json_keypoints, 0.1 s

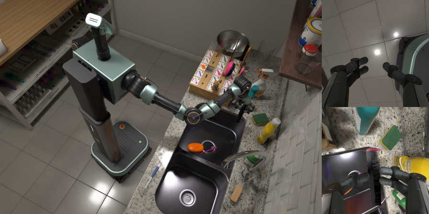R 465 -717 1051, 13 -31 -94, 10 -94 33, 20, tips 0 -21 131, 12 16 131, -12 16 131. L 132 352 386, 7 13 -99, -2 -99 -14, 32, tips 0 25 145, 12 -24 147, -12 -23 146. Base. Camera -451 -783 2193, 44 33 -84, 65 -76 4
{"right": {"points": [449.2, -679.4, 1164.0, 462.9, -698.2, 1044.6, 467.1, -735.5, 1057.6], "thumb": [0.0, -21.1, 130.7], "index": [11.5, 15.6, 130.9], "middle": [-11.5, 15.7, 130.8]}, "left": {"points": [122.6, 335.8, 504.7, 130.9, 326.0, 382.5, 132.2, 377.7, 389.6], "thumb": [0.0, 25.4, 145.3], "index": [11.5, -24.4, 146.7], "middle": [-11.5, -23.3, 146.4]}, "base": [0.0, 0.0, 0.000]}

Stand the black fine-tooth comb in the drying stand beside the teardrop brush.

{"right": {"points": [459.5, -656.0, 1220.3, 481.5, -700.2, 1110.3, 481.6, -722.0, 1121.8], "thumb": [0.0, -11.5, 125.8], "index": [11.5, 8.6, 127.9], "middle": [-11.5, 8.2, 127.9]}, "left": {"points": [122.5, 336.0, 504.6, 130.9, 325.9, 382.5, 132.2, 377.8, 389.5], "thumb": [0.0, 25.5, 145.3], "index": [11.5, -23.9, 146.7], "middle": [-11.5, -24.0, 146.1]}, "base": [0.0, -0.1, 0.000]}
